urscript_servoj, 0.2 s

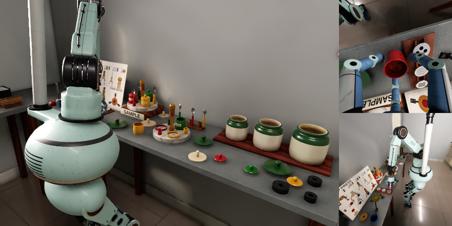R joints -47 39 122 -31 9 31, 268 326 801, 7 9 -99, 69 71 11, 67, tips 0 -42 146, 36 21 147, -36 21 147. Torso joints 286. Base. Camera -556 -777 1322, 76 54 -36, 58 -81 2
servoj([-0.8224, 0.6794, 2.1286, -0.5338, 0.1574, 0.5370])
rq_move(135)
set_thumb([0.000, -0.042, 0.146])
set_index([0.036, 0.021, 0.147])
set_middle([-0.036, 0.021, 0.147])
set_torso([0.286])
set_base([0.000, 0.000, 0.0000])

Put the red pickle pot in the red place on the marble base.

servoj([-0.8222, 0.6821, 2.1278, -0.5400, 0.1558, 0.5429])
rq_move(153)
set_thumb([0.000, -0.037, 0.146])
set_index([0.032, 0.018, 0.147])
set_middle([-0.032, 0.018, 0.147])
